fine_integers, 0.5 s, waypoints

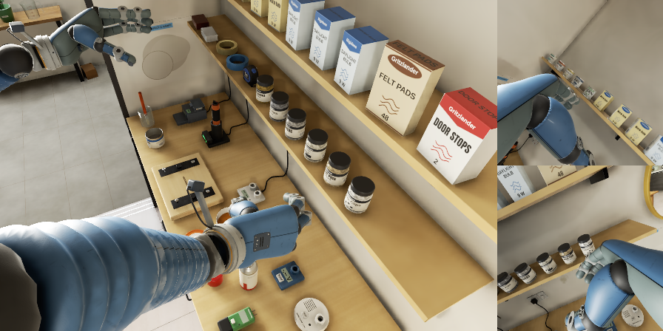R 706 18 1417, 32 73 -61, 90 -44 -5, 87, tips 27 19 198, 41 131 199, 11 132 199, -19 65 106. L 565 554 1634, 87 -46 -18, -49 -84 -22, 154, tips 26 17 196, 37 -167 199, 7 -168 200, -22 -169 194. Camera 454 -408 2079, 30 62 -73, 90 -43 0
70599,1780,141722,-20800,-12627,-9853,8690,2663,1861,19795,4132,13096,19944,1074,13185,19906,-1857,6498,10616,56502,55446,163365,21458,-7919,18993,15360,2643,1727,19639,3710,-16702,19851,702,-16764,19956,-2208,-16856,19366

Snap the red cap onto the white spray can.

64652,8691,130250,-22767,-12125,-9135,8743,2680,1808,19797,4129,13124,19944,1070,13213,19911,-1854,6498,10631,56430,55474,163382,21421,-7938,19007,15360,2643,1727,19639,3710,-16702,19851,702,-16764,19956,-2208,-16856,19366
